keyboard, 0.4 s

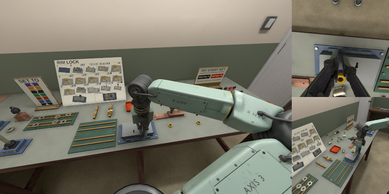R -15 435 296, 0 100 0, -97 0 -24, 7. Base. Camera 490, 0 61 79, 100 0 0

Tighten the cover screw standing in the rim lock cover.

> a5 w2 e51 x2
